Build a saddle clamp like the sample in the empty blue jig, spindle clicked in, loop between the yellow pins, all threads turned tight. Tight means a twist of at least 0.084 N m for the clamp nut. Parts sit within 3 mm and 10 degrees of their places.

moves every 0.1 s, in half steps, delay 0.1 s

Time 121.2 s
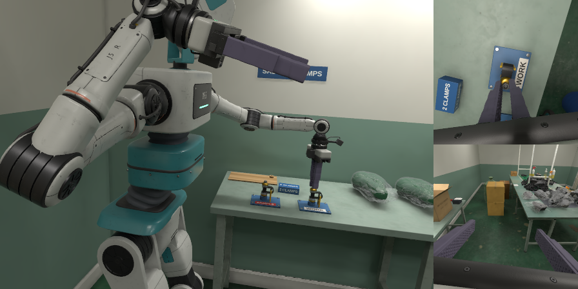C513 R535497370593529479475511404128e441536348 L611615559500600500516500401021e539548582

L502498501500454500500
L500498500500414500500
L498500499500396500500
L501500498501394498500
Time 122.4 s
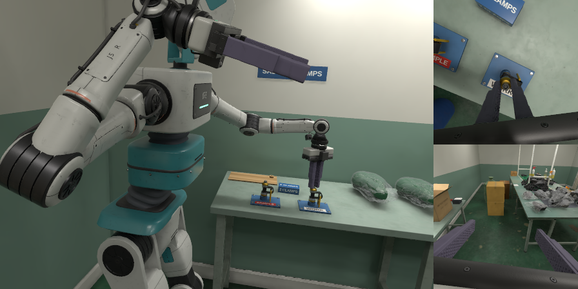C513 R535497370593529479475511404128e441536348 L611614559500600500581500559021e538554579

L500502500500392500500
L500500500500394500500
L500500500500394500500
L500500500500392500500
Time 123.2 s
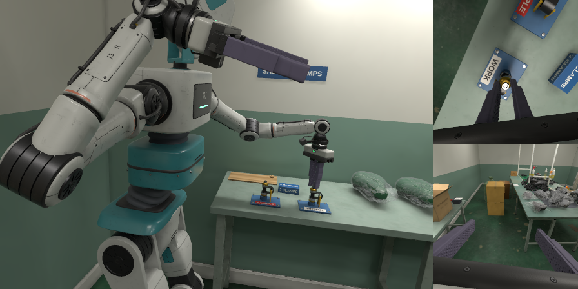C513 R535497370593529479475511404128e441536348 L611614559500600500438500578021e538559574

L500500500500394500500
L500500500500392500500
L500500500500392500500
L500502500500394500500
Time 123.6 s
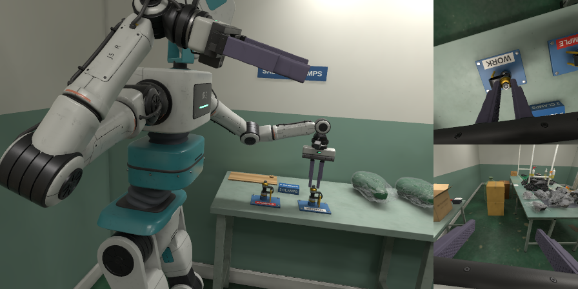C513 R535497370593529479475511404128e441536348 L611614559500600500400500509021e538562570

L500500500500394500500
L500500500500400500500e498510484
L500500500501438498500
L500500500
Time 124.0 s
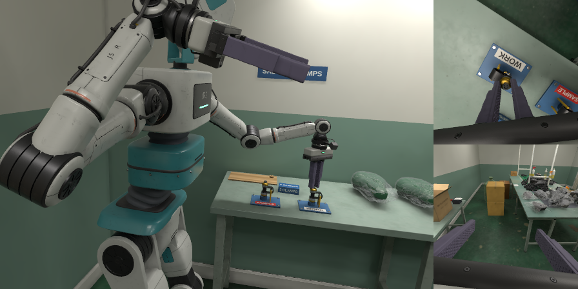C513 R535497370593529479475511404128e441536348 L611615559500600500422500437021e538565566

L500500500500498500500
L500500500500500500479
hold
hold
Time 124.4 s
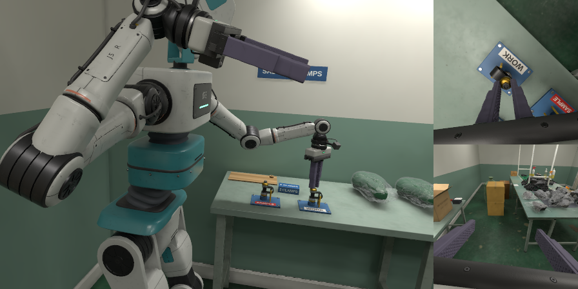C513 R535497370593529479475511404128e441536348 L611615559500600500423500436021e538565566

hold
hold
hold
L500500500500508500500
L500500500500544500500
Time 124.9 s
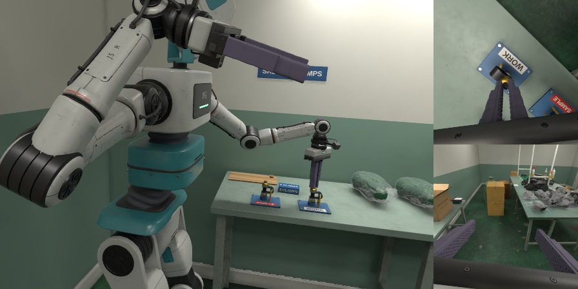C513 R535497370593529479475511404128e441536348 L611615559500600500422500437012e538565566

L500500500500584500500
L500500500500604500500
L500500500500606500500
L500500500500606500500
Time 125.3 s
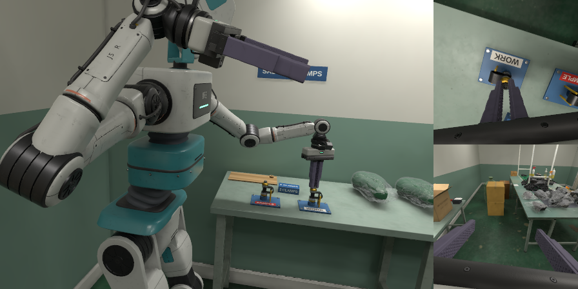C513 R535497370593529479475511404128e441536348 L611615559500600500400500504012e538562570

L500500500500608500500
L500500500502608501500
L500500500502606501500
L500500500500606500500
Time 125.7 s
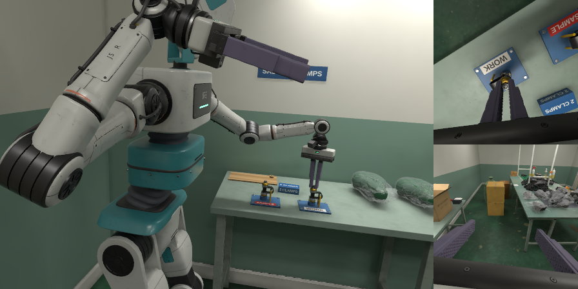C513 R535497370593529479475511404128e441536348 L611615559500600500427500568012e538559574

L500500500500606500500e502480518
L500500500500608500500
L500500500500608500500
L500500500500606500500
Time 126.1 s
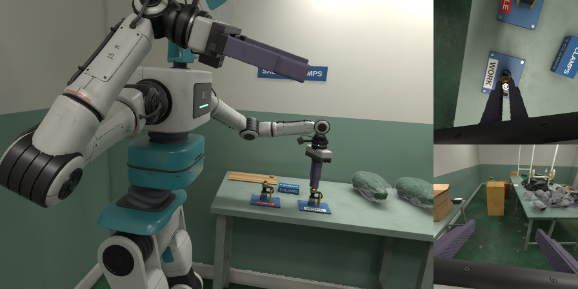C513 R535497370593529479475511404128e441536348 L611615559500600500498500600012e538556577

L500500500500606500500
L500500500500606500500
L500500500500608500500
L500500500500608500500
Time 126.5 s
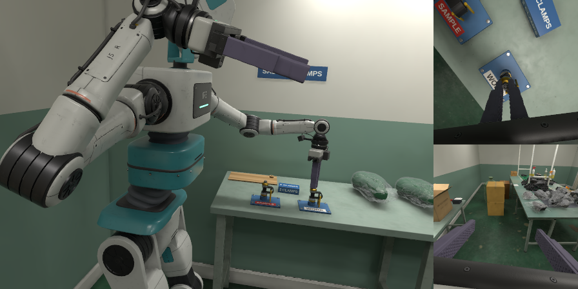C513 R535497370593529479475511404128e441536348 L611615559500600500577500563012e538553579

L500500500500606500500
L500500500500606500500
L502500501500608500500
L502500501500608500500
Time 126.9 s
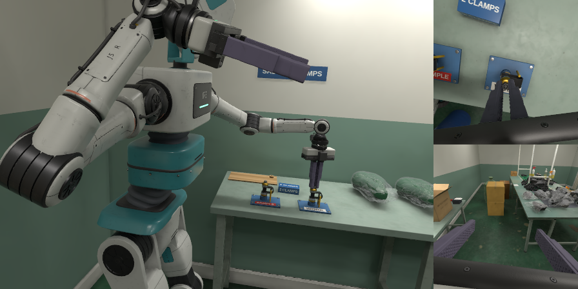C513 R535497370593529479475511404128e441536348 L611615559500600500599500488012e539551580

L502500501501606498500
L502500501501606498500
L502500501500606500500
L502500501500606500500
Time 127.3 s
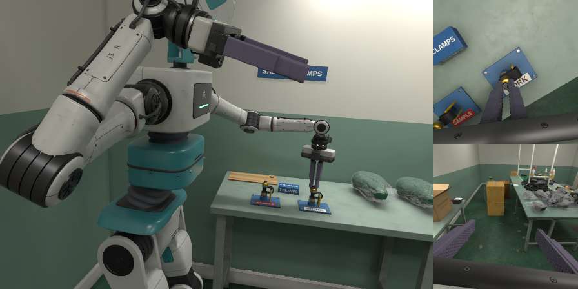C513 R535497370593529479475511404128e441536348 L611615559500600500568500427012e539549581

L502500501500600500500
L502500501500564500500
hold
hold
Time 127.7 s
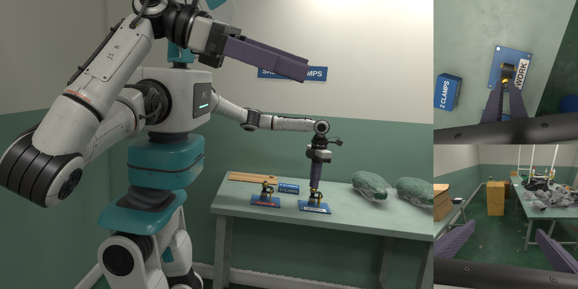C513 R535497370593529479475511404128e441536348 L611615559500600500516500401012e539548582

hold
L502500501500500500510
L502500501500500500509
hold
hold
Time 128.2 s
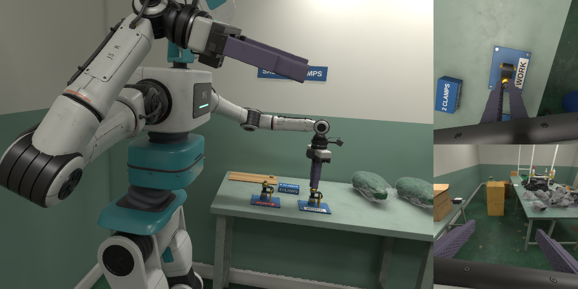C513 R535497370593529479475511404128e441536348 L611615559500600500516500401022e539548582

hold
hold
L498500499500476500500
L498500499500432500500
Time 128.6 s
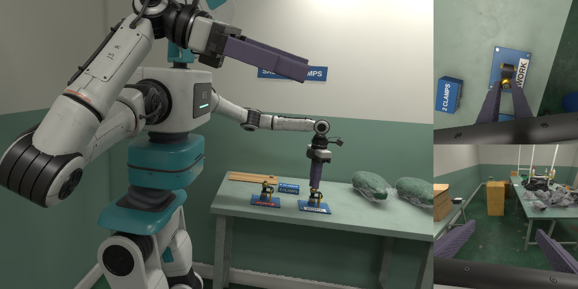C513 R535497370593529479475511404128e441536348 L611615559500600500518500402021e539548582

L500500500500402500500e497504501
L501500498500394500500
L500500500500394500500
L500500500500394500500
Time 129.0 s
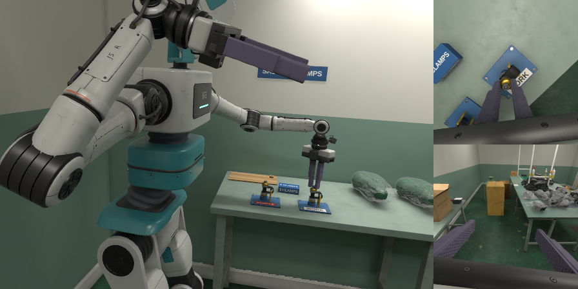C513 R535497370593529479475511404128e441536348 L611615559500600500578500437021e539550581

L500500500500392500500
L500500500500392500500
L500500500500394500500
L500500500502394501500
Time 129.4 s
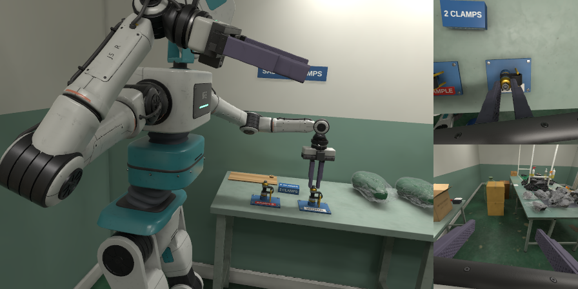C513 R535497370593529479475511404128e441536348 L611615559500600500599500513021e538552580

L500500500502394501500
L500500500500392500500
L500502500500392500500e498506496
L500500500500394500500
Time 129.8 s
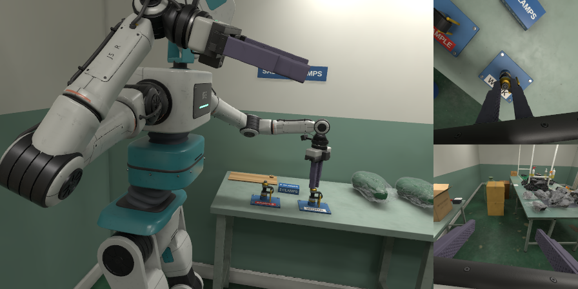C513 R535497370593529479475511404128e441536348 L611615559500600500559500581021e538554578

L500498500500394500500
L498500499500392500500
L500502500500392500500
L500502500500394500500
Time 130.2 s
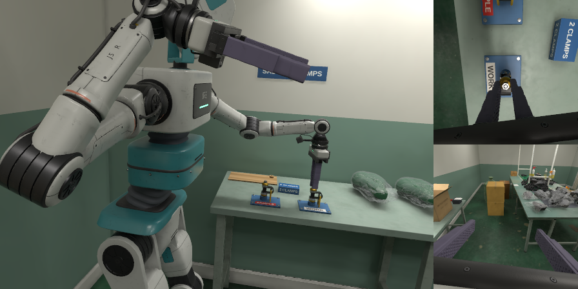C513 R535497370593529479475511404128e441536348 L611615559500600500473500596021e538557576

L499500502500394500500
L500500500500394500500
L500500500500394500500
L500500500500392500500
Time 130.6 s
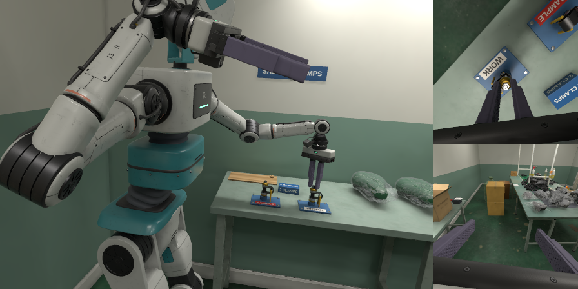C513 R535497370593529479475511404128e441536348 L611615559500600500412500548021e538560572

L500500500500392500500
L498500499500394500500
L500500500500394500500e500510486
L501500498500394500500
